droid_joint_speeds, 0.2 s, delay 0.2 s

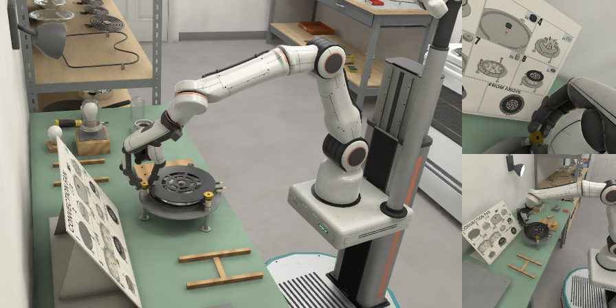R joints 1 19 87 -40 56 31, 727 -65 128, -6 3 -100, 81 -58 -6, 13, tips 13 51 175, 34 82 176, 9 87 177, -14 61 79, -31 60 72. Torso joints 385. Base. Camera 1146 1111 919, -44 -76 -48, -88 47 8

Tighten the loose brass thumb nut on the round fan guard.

[-0.14, 0.23, -0.32, -0.48, 0.72, 0.56, 1.00, 0.010, 0.002, -0.002, 0.000, 0.000, 0.000, 0.002, -0.006, -0.002, 0.000, 0.000, 0.000, 0.000, 0.000, 0.000, 0.000, 0.000, -0.001, 0.00]
